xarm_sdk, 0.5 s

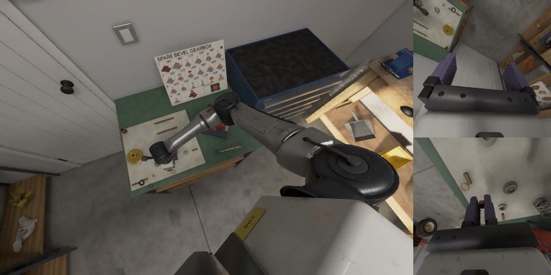R 443 -15 905, 1 0 -100, 86 -51 1, 12. L 486 395 1433, 0 0 -100, 0 100 0, 94. Base. Head -45 68. Camera 200 -40 1627, 26 -26 -93, -71 -71 0
right.set_servo_cartesian([443.0, -15.3, 904.8, 179.7, -0.1, 59.2])
right.set_gripper_position(108)
left.set_servo_cartesian([486.5, 394.9, 1432.6, -179.9, 0.0, -180.0])
left.set_gripper_position(850)
base.move(0.0, 0.0, 0.0)
head.move(-44.9, 68.0)

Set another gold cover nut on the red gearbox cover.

right.set_servo_cartesian([426.5, -136.4, 946.7, 180.1, -0.1, 94.6])
right.set_gripper_position(63)
left.set_servo_cartesian([486.3, 394.7, 1432.6, -180.0, 0.0, -180.0])
base.move(0.0, -0.2, 0.0)
